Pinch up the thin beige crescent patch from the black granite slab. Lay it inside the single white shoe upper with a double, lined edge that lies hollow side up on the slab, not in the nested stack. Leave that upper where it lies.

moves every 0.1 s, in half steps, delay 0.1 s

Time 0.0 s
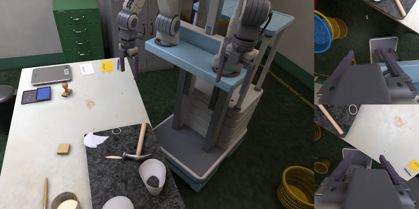C542 R475649466500600500427500568080e504534510 L568613403500600500427500568080e587529471

hold
L491506499500502500500
L479514496500506500500
L455528493500510500500
L432544489500516500500
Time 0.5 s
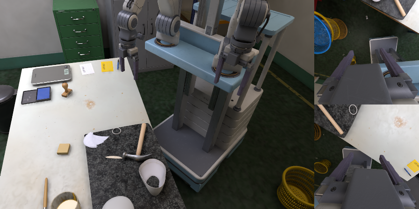C542 R475649466500600500427500568080e504534510 L566615402500600500428500570080e587529470

L412558486500520500500
L399566485500524500493
L393568484499526502500
L391570483499526502490
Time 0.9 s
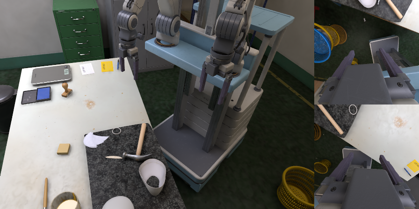C542 R475649466500600500427500569080e504534510 L549626400501600500439500579073e580530458

L389570481499526502500
L389572481499526502493
L388572483499528502500
L390572484501528503493
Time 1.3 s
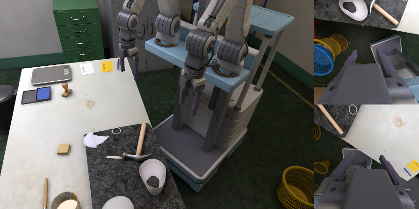C542 R475649466500600500427500569080e504534510 L530638396501600500452500588059e568535445

L391570483501526503500
L391570483499526502492
L389570481499526502500
L388572483500526500493
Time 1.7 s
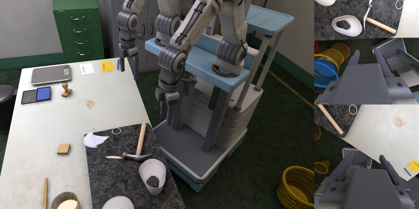C542 R475649466500600500427500569080e504534510 L514649394500600500465500594044e557541438

L389572481500526500500
L390572484499526502493
L393572484499526502500
L393574484499526502500
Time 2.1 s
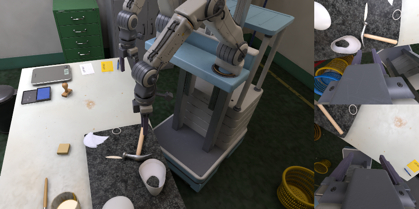C542 R475649466500600500427500569080e504534510 L492663390501600500482500598030e539558429

L394576482499526502500
L397580484499526502500
L405582486499522502500
L416586488499516502500
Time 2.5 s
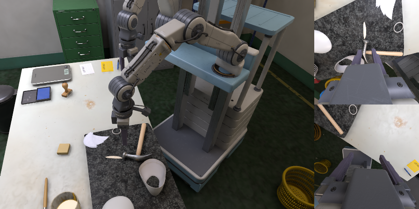C542 R475649466500600500427500569080e504534510 L477675388501600500495500600030e529572426

L434578490499510502500
L456562492
L475540494
L489520498
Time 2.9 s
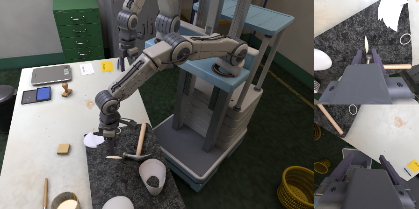C542 R475649466500600500427500569080e504534510 L466688386500600500501500600030e520593424

hold
hold
hold
L500514500
L500530500
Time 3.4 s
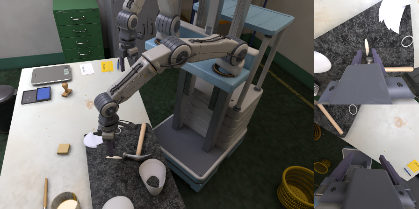C542 R475649466500600500427500569080e504534510 L465689386500600500501500600030e520594424

L502548501
L502554501
L500546500500502500500
L500534500
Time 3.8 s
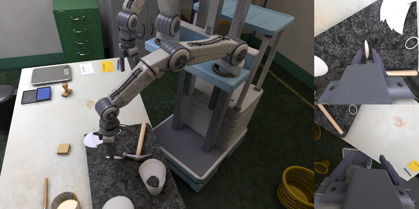C542 R475649466500600500427500569080e504534510 L465697386500600500501500600030e519600423

L500518500
L500508500
L500508500500500500470
hold
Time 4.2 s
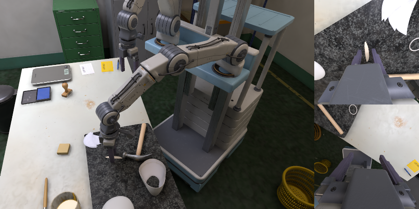C542 R475649466500600500427500569080e504534510 L465699386500600500502500600030e519601423

hold
hold
hold
hold
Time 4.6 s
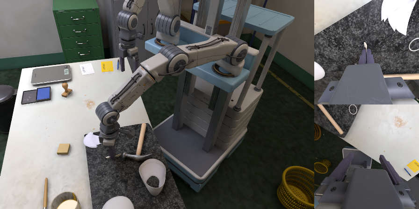C542 R475649466500600500427500569080e504534510 L465699386500600500502500600002e519601423

L501492498
L501476498
L504448498
L508426498
L512430496
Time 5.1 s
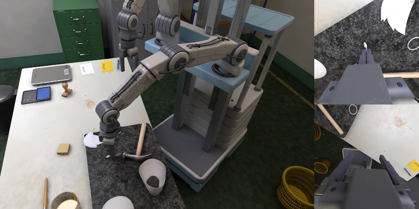C542 R475649466500600500427500569080e504534510 L465694386500600500502500600002e520595423

L515446495
L511470497
L506486499
hold
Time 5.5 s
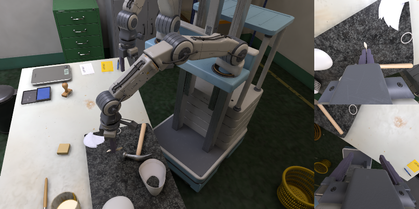C542 R475649466500600500427500569080e504534510 L467686385500600500502500600002e521589423

hold
hold
L517500496500498500500
L536500487
L568498476500496500500
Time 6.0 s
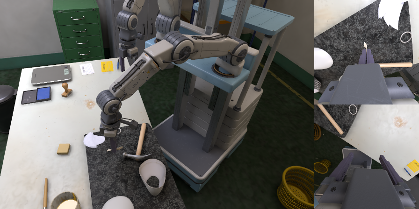C542 R475649466500600500427500569080e504534510 L468685385500600500502500600002e522589423

L595496467500496500500
L615496462500494500500
L626498460500494500500
L627508458500494500500
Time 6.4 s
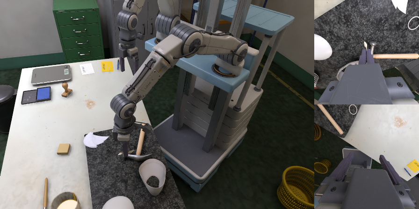C542 R475649466500600500427500569080e504534510 L485685379499600500498500600002e531577418

L620520461501494498500
L590542471
L555556482
L526556492
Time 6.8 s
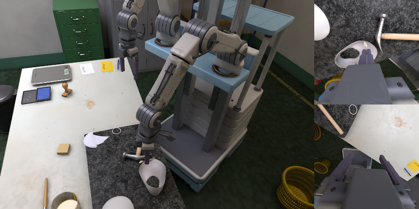C542 R475649466500600500427500569080e504534510 L502688374500600500496500600002e538574414

L509544496
L504524498
hold
hold
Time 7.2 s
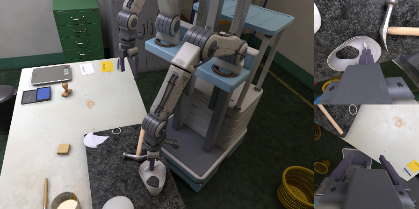C542 R475649466500600500427500569080e504534510 L506696373500600500495500600002e538579411

hold
L499500502500500500514
hold
hold
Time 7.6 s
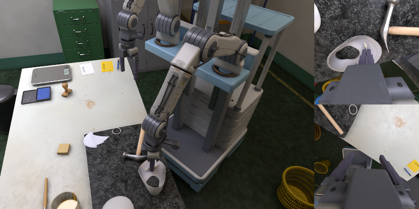C542 R475649466500600500427500568080e504534510 L506696373500600500495500600016e538579411

L500500500
L500498500
L500486500
L500470500500500500521
L500440500
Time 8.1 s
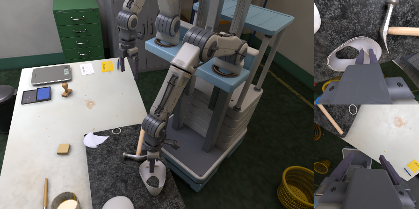C542 R475649466500600500427500569080e504534510 L506695373500600500495500600030e538578411

L500416500500500500531
L500398500
L502394501500500500514
L502412501
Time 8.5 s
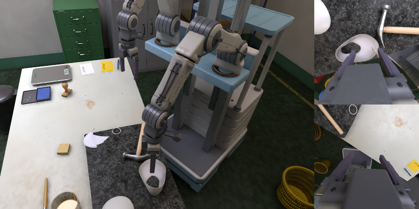C542 R475649466500600500427500569080e504534510 L505681373500600500495500600079e542568416

L500434500
L500464500
hold
hold
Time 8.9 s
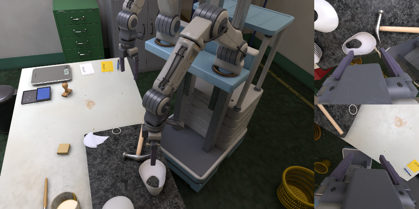C542 R475649466500600500427500569080e504534510 L506671373500600500495500600080e544563418

L500498500
hold
hold
L501516498500500500483
L499534497500500500460
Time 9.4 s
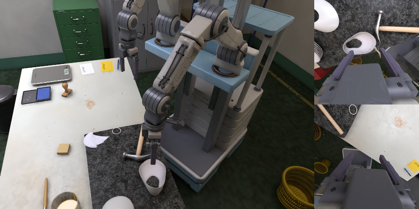C542 R475649466500600500427500569080e504534510 L506670373500600500495500600079e544563418

L500562496500500500463
L500580496500500500480
L502592497
L500592496
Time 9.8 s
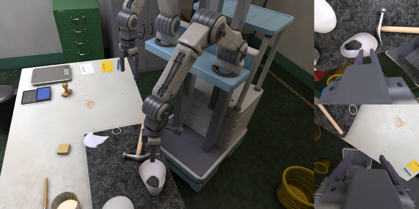C542 R475649466500600500427500569080e504534510 L506681372500600500495500600020e541571414

L499578497
L498560499
L500542500
L500530500
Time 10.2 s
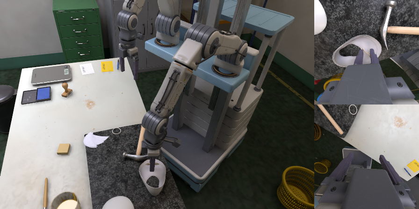C542 R475649466500600500427500569080e504534510 L506694372500600500495500600020e538578411

L500518500
hold
hold
hold
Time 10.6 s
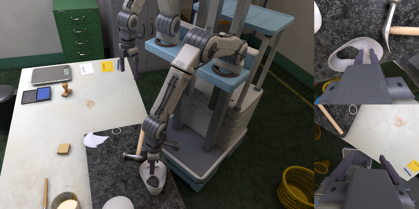C542 R475649466500600500427500569080e504534510 L506697372500600500495500600020e538580410

R502504485501506494500 L500488500
R504510467503514488500 L500480500500502500500
R507516446503522480500 L500476500500510500500
R509520433503528476500 L502482501500522500500
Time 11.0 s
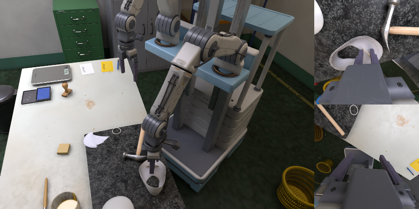C542 R476650461506600501432503573080e501536505 L506694372500600500497500600020e538578411

R509522424503532472500 L502484501500530500500
R510522419504534470493 L500486500500534500503
R509522416503534469500 L500488500500534500500
R509522416503534469493 L498488499500534500505
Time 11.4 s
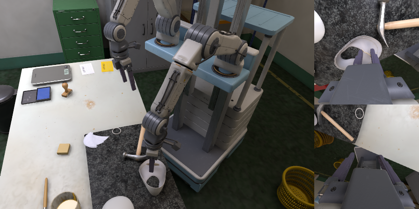C542 R477654448523597501449511585073e493544493 L506692372500600500516500599023e539576412

R509522416503534469500 L498488499500534500500
R509522416504534470493 L497488498500534500506
R509520416504534470500 L497488498500534500500
R509520416504534470493 L495488497500534500505
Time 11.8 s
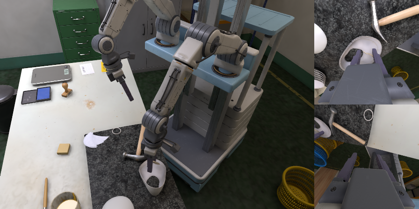C542 R479657435538592498467516593059e488552485 L505690371500600500533500594034e539575412

R507520415502534471500 L493490496500534500500
R507520415502534471493 L494490494500534500506
R507520415504534470500 L493492493500534500500
R507520415504534470493 L493492493500534500506
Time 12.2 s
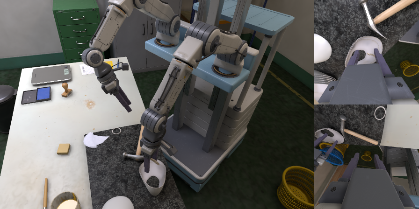C542 R480661419554583490492517598045e480567475 L504688370500600500554500584045e539575412

R507520415504536470500 L491494495500534500500
R508520414503536469493 L491496495500534500505
R510522415503534469500 L490496494500534500500
R512524416502534471493 L491498492500532500500
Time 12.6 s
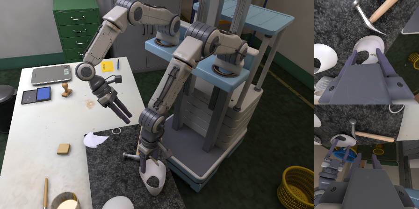C542 R481664406564574481513514598031e477577470 L503687369500600500568500573056e539576412

R518526417503534472500 L494498494500524500500
R521526419504536470500
R529530422504534470500
R533532427503534472500
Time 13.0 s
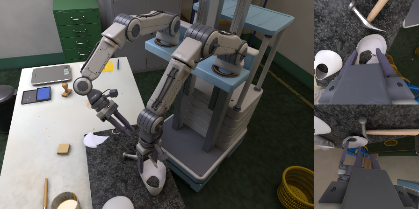C542 R485669391572563469534507594024e475592466 L502687369500600500577500564056e538577412

R544538433502528478500
R550540441500520484500
R549538455
R539530467
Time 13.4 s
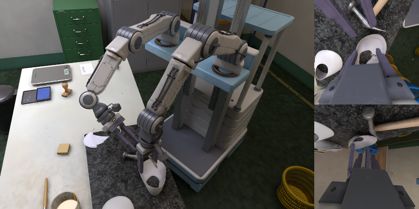C542 R492675380574554459548500588024e477603462 L502687369500600500577500564056e538577412

R525518482
hold
hold
hold
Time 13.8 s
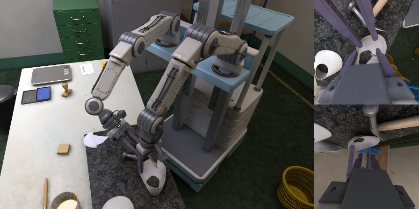C542 R496678377574553458549500587024e480608460 L502687369500600500577500564056e538577412

hold
R501498498490496508500
R504496498480492518500
R507494497471488524500
R507494497469488528500
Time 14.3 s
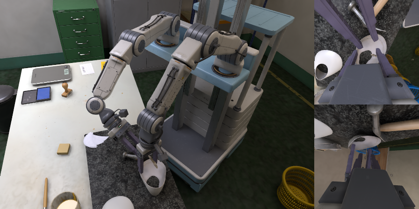C542 R497678377572555456546509588024e480605460 L502687369500600500577500564056e538577412

R506496499469488528500
R508496498469488528500
R508494498467486527500
R509494496467486527500
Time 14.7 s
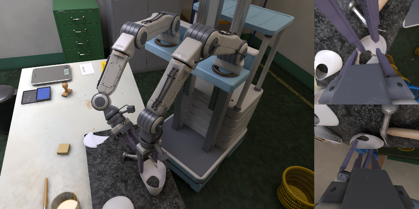C542 R498677376565557450535536587024e483595460 L502687369500600500577500564056e538577412

R508496495469486528500
R506496494469488528500
R506498494469488528500
R507498493467488527500
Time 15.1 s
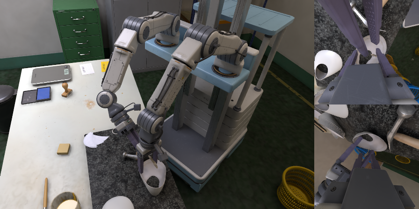C542 R499676375560557444521556580024e485591460 L502687369500600500577500564056e538577412

R509500494469486528500
R508500491469486528500
R509502489475490522500
R510508487481492516500
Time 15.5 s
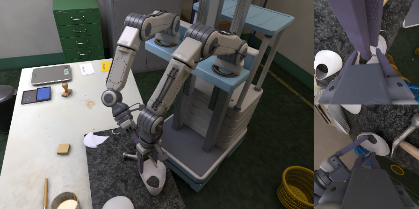C542 R501676374556555438505572569024e486588460 L502687369500600500577500564056e538577412

R512510488
R512512488
R508508491
hold
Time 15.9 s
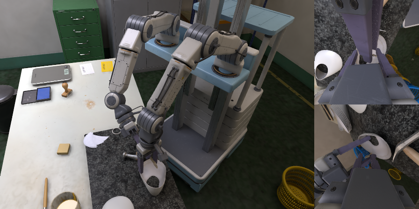C542 R503678372555555437501575566024e488590459 L502687369500600500577500564056e538577412

R501500498
hold
hold
R500500500500500500476
hold
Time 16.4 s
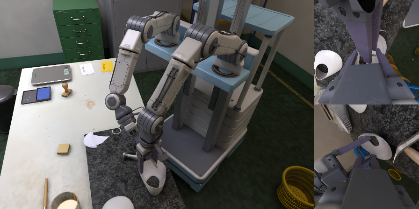C542 R503678372555555437501575566010e488591459 L502687369500600500577500564056e538577412

hold
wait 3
L503500499
L508502498
L517502496
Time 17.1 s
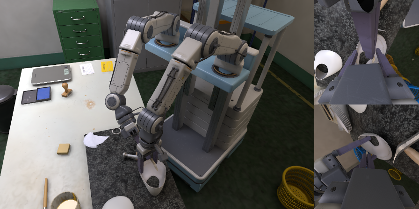C542 R503678372555555437501575566001e488591459 L502687368500600500577500564056e539577412

L519504495
L522504495
L520504494
L520504494
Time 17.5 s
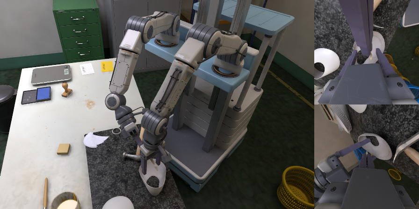C542 R503678372555555437501575566001e488591459 L505688368500600500577500564056e540576411

L520504494
L517502496
hold
L504500500
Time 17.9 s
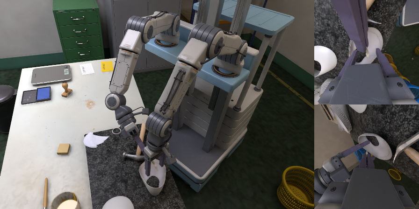C542 R503678372555555437501575566001e488591459 L509689367500600500577500564056e542575410

hold
hold
hold
L509490494
R500500500501500498500 L520476486
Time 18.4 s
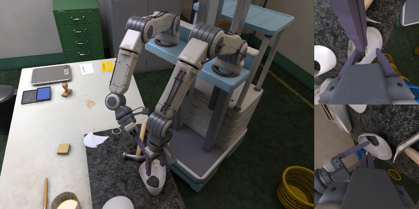C542 R503678372555555437501575566001e488591459 L509689367500600500577500564056e542575410

R500506504509502489500 L539454482
R500514507519504481500 L558438482500500500504
R499522509526506473500 L574424494
R501524510529508468500 L584420512500500500510
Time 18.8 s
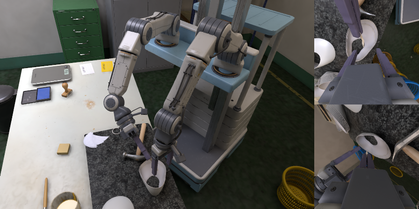C542 R503680372558555439507571570001e487592459 L516681364500600500577500564060e546570410

R500524512530508467500 L588422533
R499524509530508467500 L587428549501500498508
R499524509532506468500 L585434557
R500524507532506468500 L577440554501500498503
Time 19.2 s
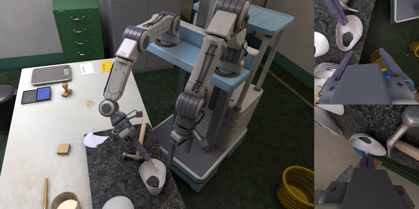C542 R503684374567552447524552582001e484603458 L533666371500600500577500564077e559553418

R500522507530506467500 L562452545
R501522506529508468500 L544466532
R501526506522506476500 L525482517
R501528503515504483500
